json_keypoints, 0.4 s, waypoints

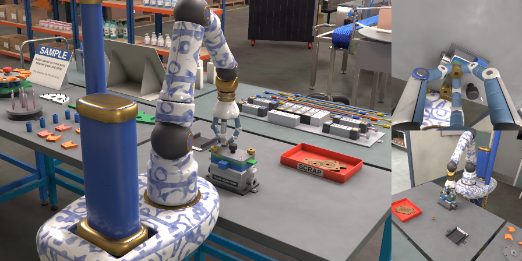R 431 84 133, 0 0 -100, -7 -100 0, 19, tips 0 -18 146, 15 8 146, -16 8 146. Base. Camera -877 -814 784, 73 58 -36, 62 -78 1
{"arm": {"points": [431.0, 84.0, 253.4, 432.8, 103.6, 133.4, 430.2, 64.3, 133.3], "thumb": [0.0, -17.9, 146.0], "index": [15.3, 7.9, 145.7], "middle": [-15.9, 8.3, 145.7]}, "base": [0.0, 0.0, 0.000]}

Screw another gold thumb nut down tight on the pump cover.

{"arm": {"points": [430.0, 82.4, 253.7, 439.9, 99.4, 133.6, 420.3, 65.0, 133.7], "thumb": [0.0, -19.3, 146.1], "index": [16.4, 8.5, 145.7], "middle": [-16.1, 9.1, 146.0]}, "base": [-0.2, 0.1, 0.000]}
